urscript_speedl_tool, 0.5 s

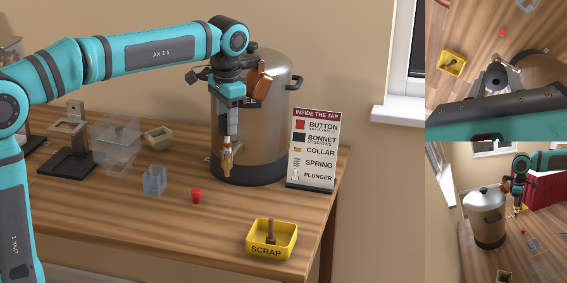R 23 712 1475, 0 100 0, -43 0 90, 42. Base. Camera 1731, -1 46 89, 100 2 0

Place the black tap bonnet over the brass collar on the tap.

speedl(in_tool([0.000, -0.001, 0.082, 0.00, 0.00, 0.00]), a=5)
rq_move(180)
set_base([0.000, 0.000, 0.000])
